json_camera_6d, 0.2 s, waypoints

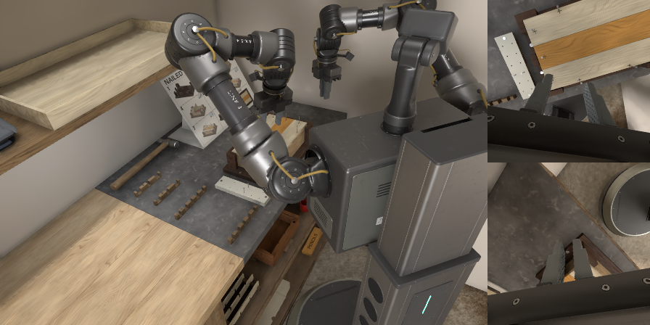R 300 -252 1281, 9 78 62, 43 53 -73, 14. L 85 -124 1101, -2 68 73, 88 -34 34, 46. Base. Camera 1589, -9 -78 -62
{"right": {"position": [0.300, -0.252, 1.281], "rotation": [0.898, -0.330, 0.292, 0.432, 0.529, -0.730], "gripper": 0.014}, "left": {"position": [0.085, -0.124, 1.101], "rotation": [-0.478, -0.652, 0.589, 0.878, -0.339, 0.337], "gripper": 0.046}, "base": [0.000, 0.000, 0.000]}

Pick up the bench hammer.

{"right": {"position": [0.300, -0.252, 1.282], "rotation": [0.897, -0.334, 0.290, 0.434, 0.534, -0.726], "gripper": 0.014}, "left": {"position": [0.023, -0.131, 1.110], "rotation": [-0.374, -0.791, 0.484, 0.920, -0.253, 0.298], "gripper": 0.046}, "base": [0.000, 0.000, -0.001]}
